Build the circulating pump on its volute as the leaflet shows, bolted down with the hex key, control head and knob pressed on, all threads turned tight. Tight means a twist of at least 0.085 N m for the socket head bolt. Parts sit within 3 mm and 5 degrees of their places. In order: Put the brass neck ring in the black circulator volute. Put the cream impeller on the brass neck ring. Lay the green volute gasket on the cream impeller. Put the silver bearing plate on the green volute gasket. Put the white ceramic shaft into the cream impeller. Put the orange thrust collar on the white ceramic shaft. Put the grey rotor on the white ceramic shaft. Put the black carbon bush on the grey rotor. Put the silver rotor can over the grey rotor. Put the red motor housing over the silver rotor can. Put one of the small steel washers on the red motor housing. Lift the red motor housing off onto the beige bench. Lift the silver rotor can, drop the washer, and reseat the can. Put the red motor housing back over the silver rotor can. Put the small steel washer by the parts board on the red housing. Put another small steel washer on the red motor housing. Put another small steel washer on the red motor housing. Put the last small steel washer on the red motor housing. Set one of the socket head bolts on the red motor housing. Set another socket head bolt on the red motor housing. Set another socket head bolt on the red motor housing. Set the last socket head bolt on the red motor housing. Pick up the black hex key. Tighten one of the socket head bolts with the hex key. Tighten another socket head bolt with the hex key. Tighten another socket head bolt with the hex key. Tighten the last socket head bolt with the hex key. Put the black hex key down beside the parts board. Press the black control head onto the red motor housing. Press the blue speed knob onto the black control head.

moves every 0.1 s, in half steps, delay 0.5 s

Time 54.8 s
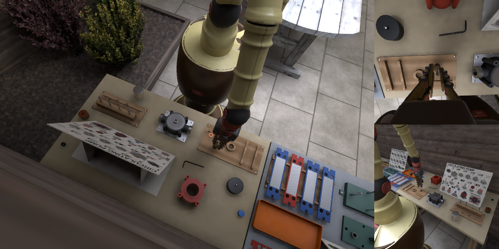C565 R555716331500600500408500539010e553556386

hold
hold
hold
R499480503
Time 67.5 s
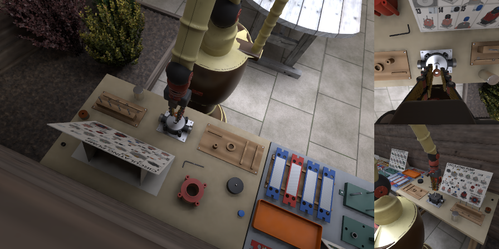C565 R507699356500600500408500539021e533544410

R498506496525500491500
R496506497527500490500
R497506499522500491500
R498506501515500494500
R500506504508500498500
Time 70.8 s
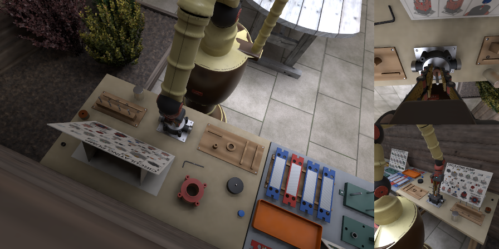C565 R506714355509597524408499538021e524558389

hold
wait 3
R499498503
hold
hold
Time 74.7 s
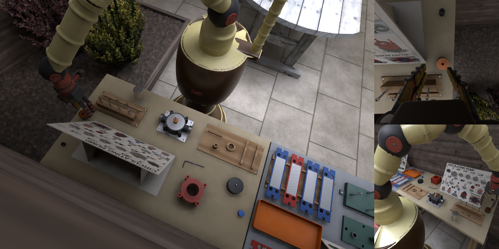C565 R402717366502600501408501538060e473580404

R503498501
hold
R504498500
R506496499
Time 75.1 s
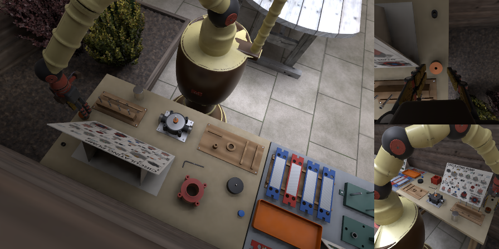C565 R398720366501600500408501538060e470583404

hold
hold
hold
hold
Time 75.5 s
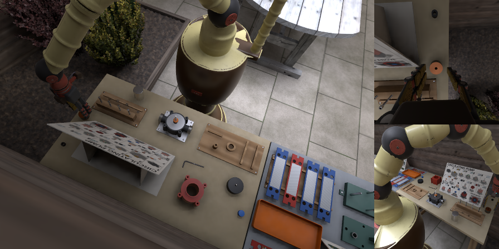C565 R398721366500600500408500538060e470583404

hold
hold
hold
hold
hold
R504494503
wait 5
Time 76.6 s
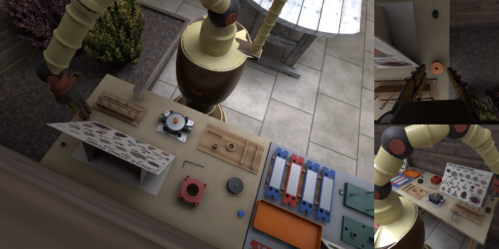C565 R399721366500600500408500538060e470583404

hold
R502504499
R500514500
R500526500
R501530502
R503524501
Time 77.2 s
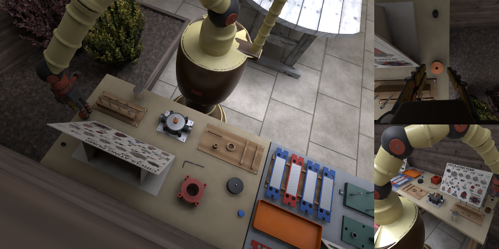C565 R399720366500600500408500538060e470583404

R503514501
R503504501
hold
hold
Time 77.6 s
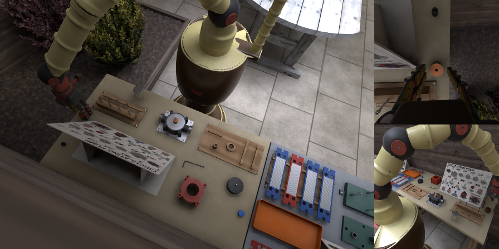C565 R398725366501600500408501538060e469585403

R503496501498500501471
hold
hold
hold
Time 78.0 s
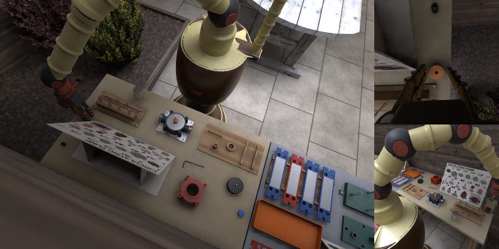C565 R398728366500600500408500538060e468588403

hold
hold
hold
hold
hold
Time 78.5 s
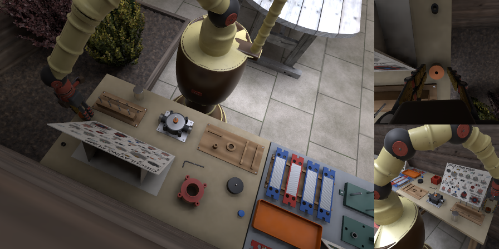C565 R398728366500600499408500538059e468588403

hold
hold
hold
hold
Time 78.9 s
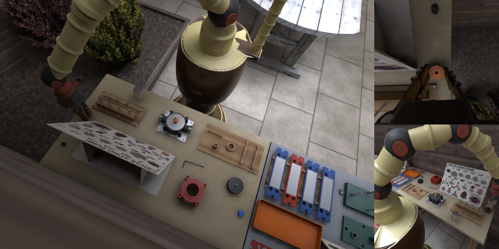C565 R398728366500600499408500538040e468588403

hold
R503480501
R510462502
R533436498
R563420496
R591416493
R609424492502500499500
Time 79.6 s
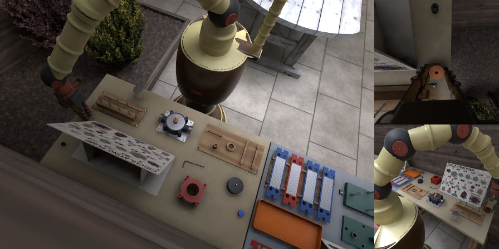C565 R398728366500600499408500538040e468588403

R618436492
R620444491
R622452492
R624456491
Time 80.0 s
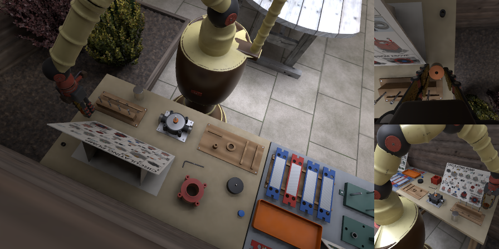C565 R407716365499600499408500538040e475578404

R627462492
R629464491
R631470492
R630474490
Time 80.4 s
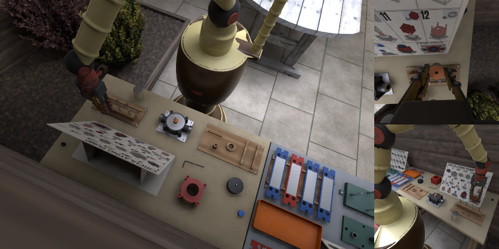C565 R431704363499600500408499538040e491562406

R630482490
R630488490
R630494490
R625498493
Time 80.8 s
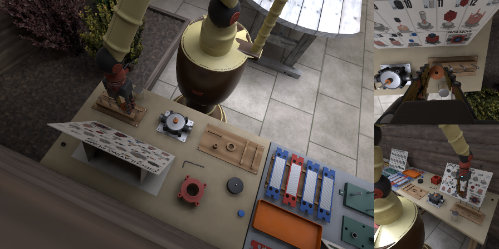C565 R457697361499600500408499538040e508551409

R610504494
R588506495
R559506496
R536502499
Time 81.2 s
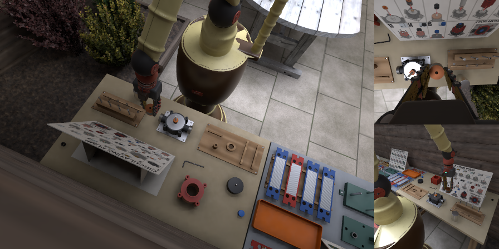C565 R483694359499600500408499538040e524545412

R516498501
hold
hold
hold
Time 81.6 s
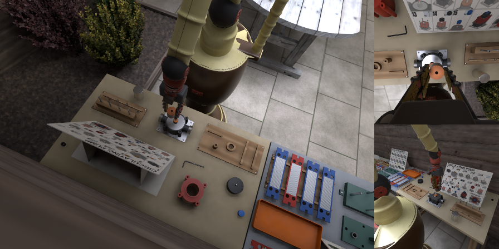C565 R504695357499600500408499538040e534543414

hold
R499496503
R496498502
hold
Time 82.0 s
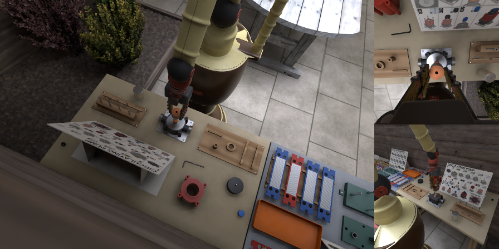C565 R508696357500600500408500538040e535543414

hold
hold
hold
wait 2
R499498503
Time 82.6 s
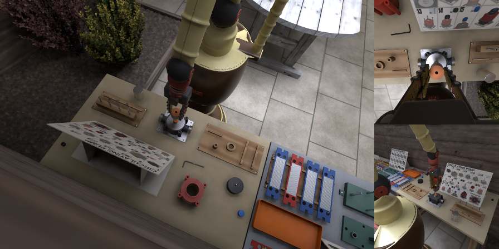C565 R507696357500600500408500538040e535543413

R499502503
R501504502
R501506502
R501506502
R500508504
R500508504
R501508506
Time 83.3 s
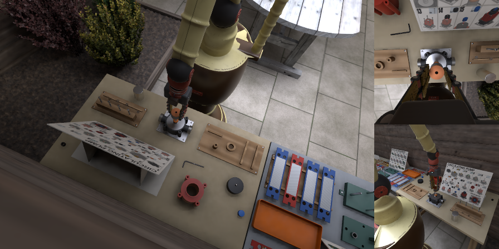C565 R507697357500600500408500538040e535543413

R501506506
R500506504
R502506504
R501506502
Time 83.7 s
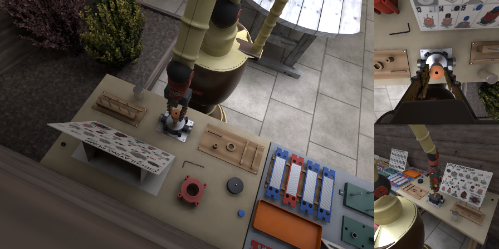C565 R507699357500600500408500538040e534544411

R499506503
R499506503
R499506503
R499506503
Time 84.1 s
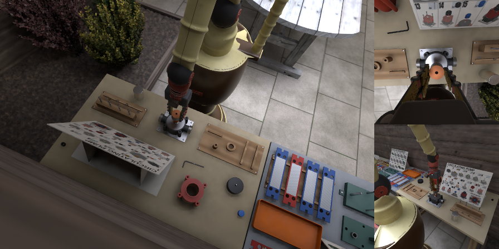C565 R508702358500600500408500538040e533545410

R499508503
R499508503
R501506502
R501506502
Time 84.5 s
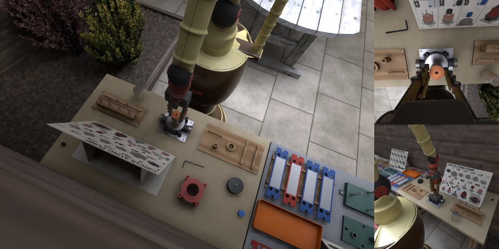C565 R508704358500600500408500538040e533546408

R499506503
R499506503
R499504503
R499502503
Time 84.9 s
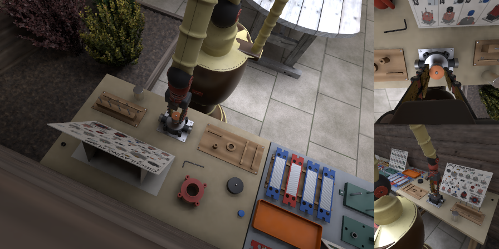C565 R508707358500600500408500538040e532547407

R499496503
hold
hold
hold
